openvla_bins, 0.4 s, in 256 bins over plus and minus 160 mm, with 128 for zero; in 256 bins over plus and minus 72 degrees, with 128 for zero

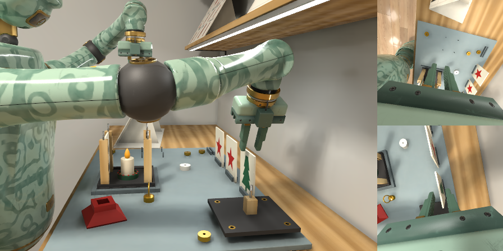R 148 46 709, -8 85 53, 99 -1 15, 27. L -181 -161 1013, -2 98 18, 99 0 15, 19. Base. Camera 322, 2 -98 -18

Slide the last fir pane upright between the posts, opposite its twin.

130 127 131 128 128 128 63 128 128 128 128 128 128 44 128 128 128
